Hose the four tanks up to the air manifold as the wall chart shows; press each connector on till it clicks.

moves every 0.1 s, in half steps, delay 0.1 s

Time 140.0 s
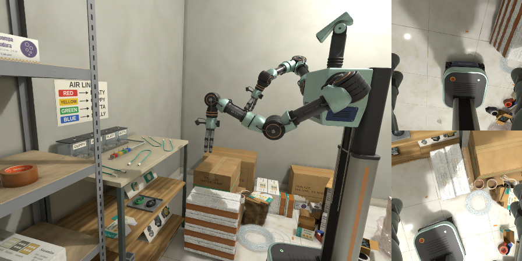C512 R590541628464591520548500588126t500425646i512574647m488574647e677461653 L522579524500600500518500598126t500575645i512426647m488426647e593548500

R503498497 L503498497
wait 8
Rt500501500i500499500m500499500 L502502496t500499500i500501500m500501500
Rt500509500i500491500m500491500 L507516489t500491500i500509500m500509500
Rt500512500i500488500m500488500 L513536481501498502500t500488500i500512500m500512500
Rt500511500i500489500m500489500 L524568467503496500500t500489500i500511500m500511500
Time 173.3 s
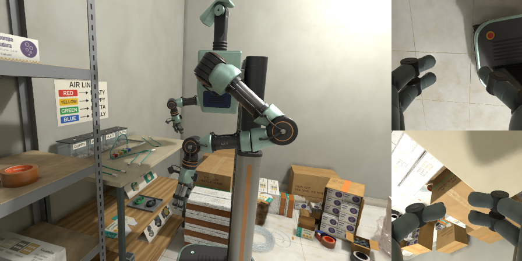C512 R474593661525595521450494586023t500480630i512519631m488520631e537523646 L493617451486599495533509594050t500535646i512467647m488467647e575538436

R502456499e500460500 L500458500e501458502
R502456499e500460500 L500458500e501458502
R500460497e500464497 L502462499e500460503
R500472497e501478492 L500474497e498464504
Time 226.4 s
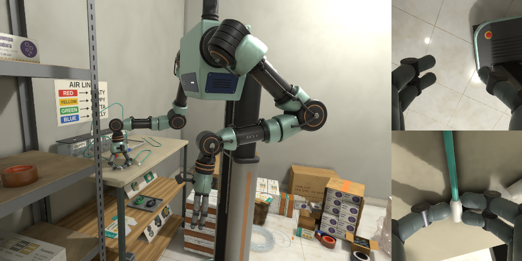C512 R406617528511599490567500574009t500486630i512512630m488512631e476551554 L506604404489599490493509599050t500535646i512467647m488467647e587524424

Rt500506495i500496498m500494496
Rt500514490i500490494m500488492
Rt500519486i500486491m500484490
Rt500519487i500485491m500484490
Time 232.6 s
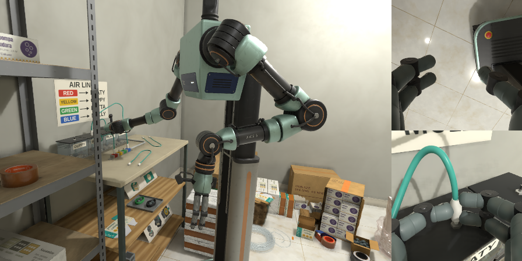C512 R352581618437519575576495565004t500488629i512510631m488509631e462540569 L506604404489599490493509599050t500535646i512467647m488467647e587524424

R502514499
R502518499
R502522499
R502526499
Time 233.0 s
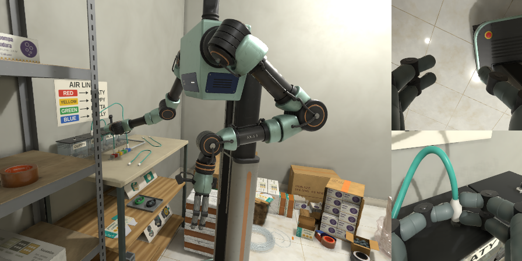C512 R352582618437518575576495565004t500488629i512510631m488509631e461540568 L506604403489599490493509599050t500535646i512467647m488467647e587524424

R503530500
hold
hold
R503518500
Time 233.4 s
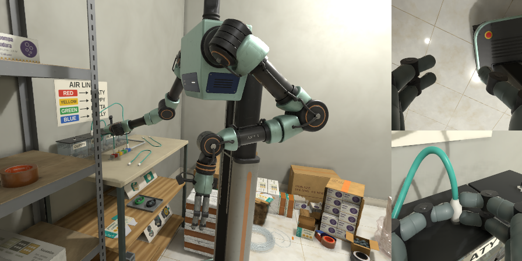C512 R352583618436518575576495565004t500488629i512510631m488510632e460540567 L507605403489599490493509599050t500535646i512467647m488467647e587524424

R503512500
R503506500
R503502500
hold
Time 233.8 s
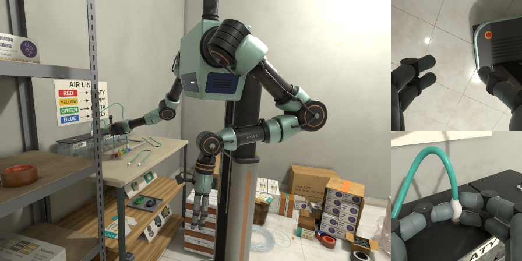C512 R352583618437519575576495565004t500488629i512510631m488509632e461540568 L506604404489599490493509599050t500535646i512467647m488467647e587524424

hold
R502496499
R502492499
hold
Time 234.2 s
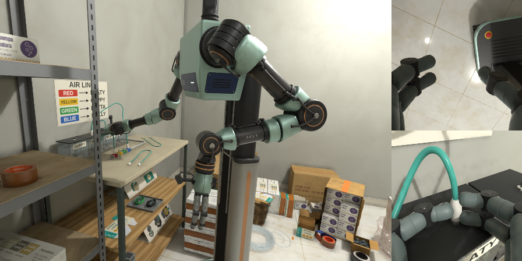C512 R352583618437519575576495565004t500488629i512510631m488509632e462540568 L506604404489599490493509599050t500535646i512467647m488467647e587524424

R502494499t500519486i500483489m500482488
Rt500513491i500489493m500488492
Rt500501497i500500497m500500496
Rt500492501i500508499m500509499
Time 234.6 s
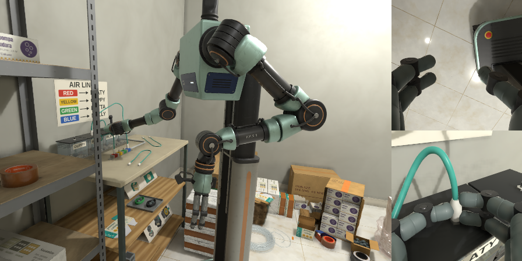C512 R352583618437519575576495565005t500488629i512510631m488509632e462540568 L506604404489599490494509599050t500535646i512467647m488467647e587524424

Rt500491501i500509499m500510499
Rt500491502i500509501m500510501
Rt500494500i500504500m500504500
Ri500501500m500501500
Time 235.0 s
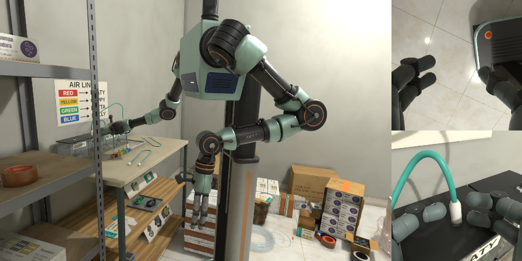C512 R352582618437519575576495565023t500479630i512519630m488519630e462540568 L506604404489599490494509599050t500535646i512467647m488467647e587524424

hold
hold
Rt500501500
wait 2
R502496499t500505500i500495500m500495500
R502494499t500505500
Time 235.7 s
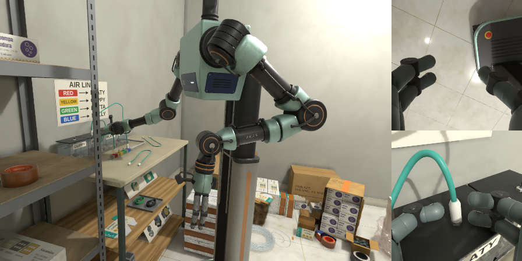C512 R352582618437519575576495565024t500478629i512519630m488520630e462540568 L506604404489599490493509599050t500535646i512467647m488467647e587524424

Rt500505500m500495500
Rt500503500i500495500m500495500
Rt500503500i500495500m500495500
Rt500503500i500495500m500495500
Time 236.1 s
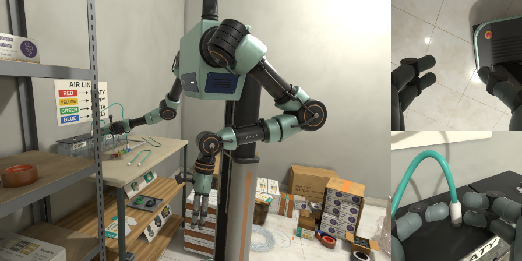C512 R352582618437519575576495565014t500483629i512514630m488514630e462540569 L506604404489599490493509599050t500535646i512467647m488467647e587524424

Rt500504500i500495500m500495500
Rt500499500i500495500m500498500
Ri500495500m500501500
Rt500508495i500494496m500493496
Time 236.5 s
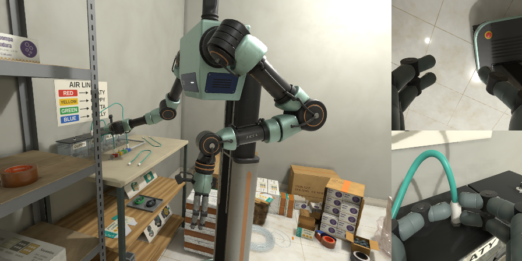C512 R352582618437519575576495565007t500485630i512509631m488510631e462540569 L506604404489599490493509599050t500535646i512467647m488467647e587524424

Rt500516490i500489492m500487492
Rt500518489i500488492m500486492
R502502499t500515491i500490493m500487493
R502508499i500489493
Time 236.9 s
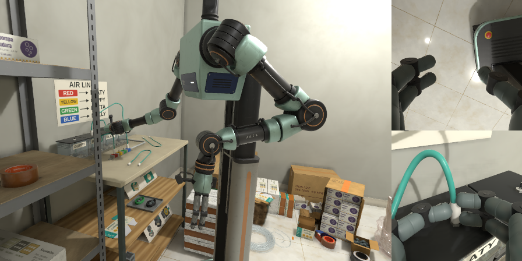C512 R352582618437519575576495565005t500487629i512507630m488510630e462540569 L506604404489599490494509599050t500535646i512467647m488467647e587524424

R500514500t500516490i500488492m500486492
R500520500t500518488i500486491m500484491
R500522500t500519486i500485489m500482489
R501524502t500520486i500484489m500481489
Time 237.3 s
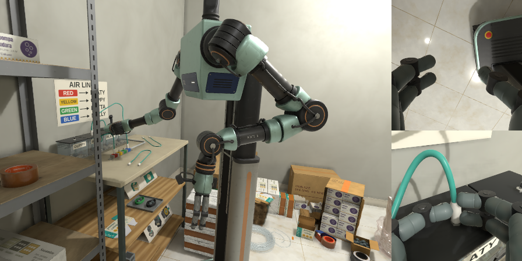C512 R352582618437518575576496565005t500487629i512508631m488510631e461540567 L506604403489599490494509599050t500535646i512467647m488467647e587524424

hold
Rt500520485
R501518502
R501510502
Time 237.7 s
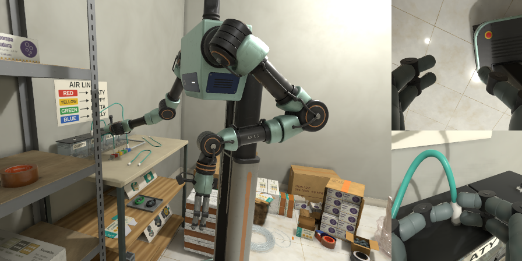C512 R352582618436518575576496565004t500488629i512508631m488510631e461540567 L507605403489599490493509599050t500535646i512467647m488467647e587524424

R501506502
R501502502
hold
hold
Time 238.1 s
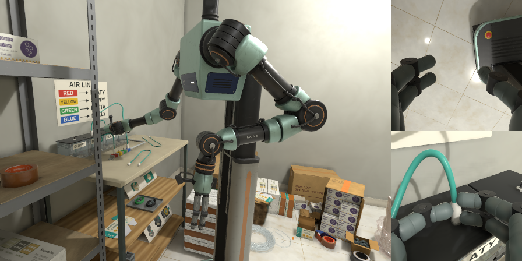C512 R352582618437519575576496565004t500488629i512508631m488510631e462540568 L506604404489599490493509599050t500535646i512467647m488467647e587524424

R500496500
R500494500
hold
Rt500520485i500483489m500481488
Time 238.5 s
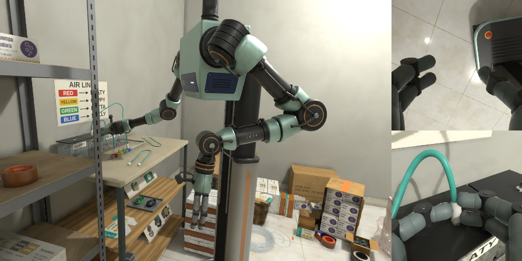C512 R352582618437520575576496565004t500488629i512508631m488510631e462540569 L506604404489599490493509599050t500535646i512467647m488467647e587524424

Rt500515490i500489492m500487492
Rt500502497i500502497m500499497
Rt500493501i500510499m500508499
Rt500491501i500512500m500510499
Rt500491502i500510501m500510501
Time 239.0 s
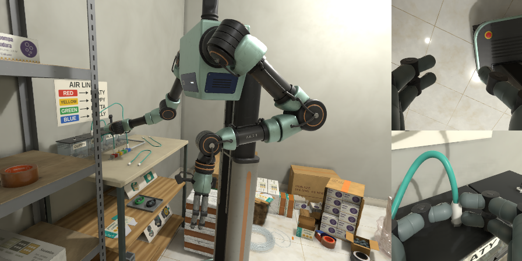C512 R352581618437519575576495565011t500485629i512513629m488513630e462540569 L506604404489599490494509599050t500535646i512467647m488467647e587524424

Rt500494500i500504501m500504501
hold
hold
hold
Rt500501500
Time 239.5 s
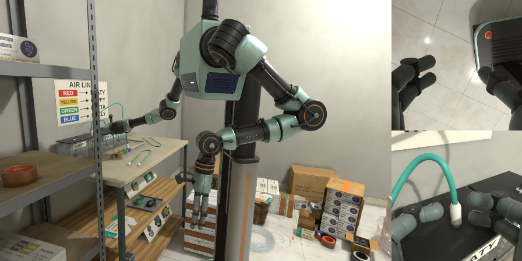C512 R352581618437519575576495565025t500477630i512519631m488520631e462540569 L506604404489599490494509599050t500535646i512467647m488467647e587524424

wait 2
R514498486501500502500t500501500
R530496467503502500500t500502500
R547494445503502500500
R562492424
